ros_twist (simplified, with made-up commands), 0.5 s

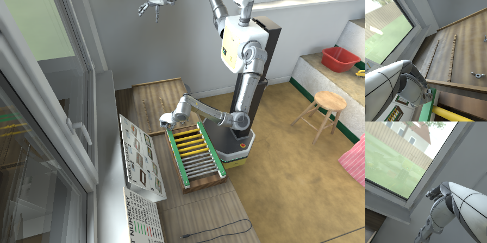R 589 -354 493, 43 0 -90, 89 -15 43, 104, tips 9 -10 133, 25 112 135, 7 113 135, -11 113 131. L 636 342 111, 0 0 -100, -66 75 0, 6, tips 16 -35 134, 16 -68 136, 7 -47 81, -11 -43 71. Base. Camera 810 1207 1101, -20 -66 -73, -96 28 0

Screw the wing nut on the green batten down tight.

right_twist: {linear: {x: 0.000, y: 0.000, z: 0.000}, angular: {x: 0.00, y: 0.00, z: 0.00}}
right_gripper: {position: 0.104}
right_thumb: {thumb_x: 0.000, thumb_y: 0.000, thumb_z: 0.000}
right_index: {index_x: 0.000, index_y: 0.000, index_z: 0.000}
right_middle: {middle_x: 0.000, middle_y: 0.000, middle_z: 0.000}
right_ring: {ring_x: 0.000, ring_y: 0.000, ring_z: 0.000}
left_twist: {linear: {x: 0.000, y: 0.000, z: 0.000}, angular: {x: 0.00, y: 0.01, z: -0.04}}
left_gripper: {position: 0.000}
left_thumb: {thumb_x: 0.000, thumb_y: 0.002, thumb_z: 0.001}
left_index: {index_x: 0.001, index_y: 0.004, index_z: 0.000}
left_middle: {middle_x: 0.000, middle_y: 0.000, middle_z: 0.000}
left_ring: {ring_x: 0.000, ring_y: 0.000, ring_z: 0.000}
cmd_vel: {linear: {x: 0.000, y: 0.000}, angular: {z: 0.000}}
